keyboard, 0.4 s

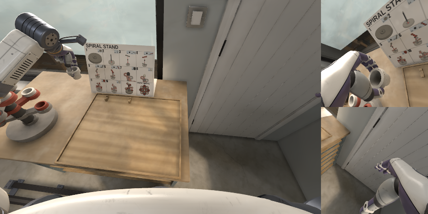R 450 244 179, 0 100 0, 0 0 100, 96, tips 15 -12 123, 21 106 124, 4 106 125, -13 107 122, -28 104 102. L -409 343 489, -17 98 -6, 32 0 -95, 47, tips 14 -14 124, 23 -76 125, 6 -76 125, -10 -42 56, -22 -42 51. Base. Head 0 52. Camera 593, 0 79 62, 100 0 0

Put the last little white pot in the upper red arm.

L> a95 r18 s13 q10 x15
